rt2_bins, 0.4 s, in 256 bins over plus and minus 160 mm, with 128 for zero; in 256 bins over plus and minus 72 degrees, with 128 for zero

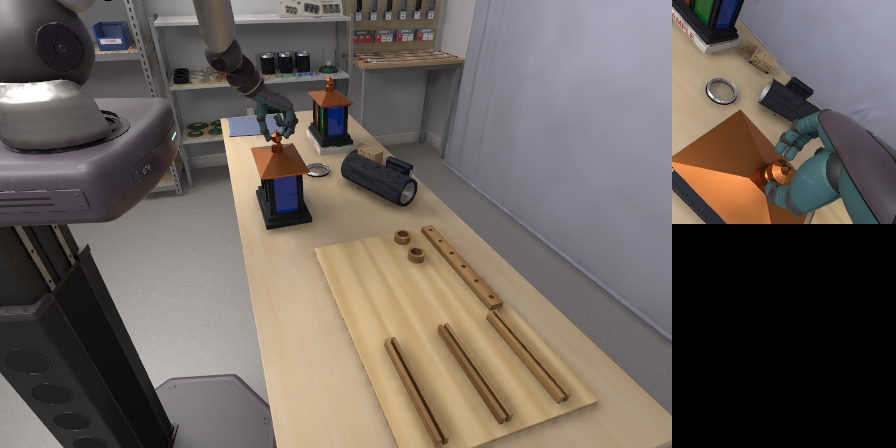R 288 451 226, 0 0 -100, 87 49 0, 33, tips 15 23 125, 23 71 125, 7 71 125, -10 40 66, -21 39 60. Base. Camera 367 -487 578, 7 82 -56, 100 -8 1

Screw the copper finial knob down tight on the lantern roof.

0 127 128 128 128 128 207 167 128 128 128 128 128 128 128 128 128 128 128 128 128 128 128 128 128 128
